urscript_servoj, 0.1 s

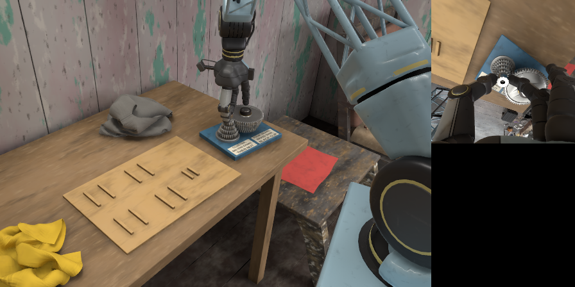R joints 33 50 -19 91 21 43 20, 569 -525 867, -1 0 -100, 15 -99 0, 20, tips 0 -24 176, 30 96 176, 0 20 177, -30 97 176. Torso joints 523. Camera 170 457 1483, 33 -75 -57, -90 -44 5
servoj([0.5704, 0.8654, -0.3367, 1.5945, 0.3733, 0.7535, 0.3502])
rq_move(221)
set_thumb([0.000, -0.024, 0.176])
set_index([0.030, 0.096, 0.176])
set_middle([0.000, 0.020, 0.177])
set_ring([-0.030, 0.097, 0.176])
set_torso([0.523])

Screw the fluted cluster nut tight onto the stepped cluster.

servoj([0.5061, 0.8845, -0.4378, 1.5986, 0.4838, 0.7736, 0.6977])
rq_move(246)
set_thumb([0.000, -0.013, 0.172])
set_middle([0.000, 0.004, 0.171])
